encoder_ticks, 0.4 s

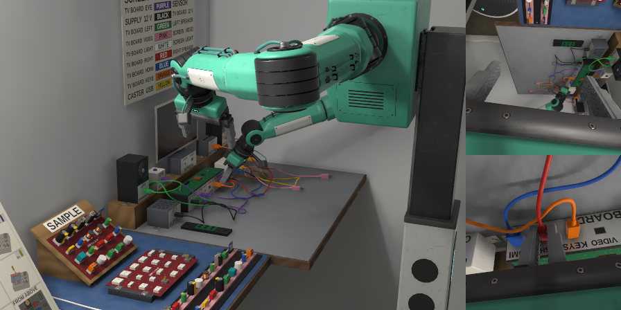R joints 22 46 -48 84 31 -47 38, 606 -377 38, 49 0 -87, 1 100 0, 11. L joints 58 90 -66 134 108 -63 -60, 373 306 390, 4 -51 -86, 99 -10 10, 110. Torso joints 849. Base. Camera -228 1705 803, 35 -89 -29, -93 -36 1
2299,2570,1500,3009,2399,1511,2481,11,2714,3077,1297,3569,3273,1333,1362,110,849,0,0,2048

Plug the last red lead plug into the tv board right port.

2307,2556,1505,2985,2381,1535,2480,0,2714,3072,1297,3565,3272,1331,1364,110,849,0,0,2048
